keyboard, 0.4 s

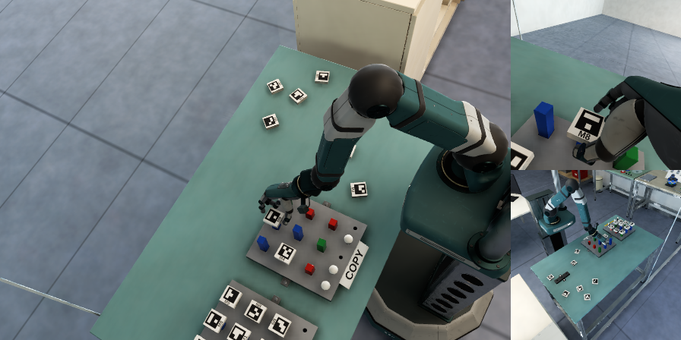R -128 1220 476, -24 89 -39, -85 1 53, 40, tips 15 9 124, 15 84 126, 7 44 72. Base. Camera 1322, -13 88 45, 99 15 0

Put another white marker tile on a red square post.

> a1 r19 w18 i3 q1 j1 x1
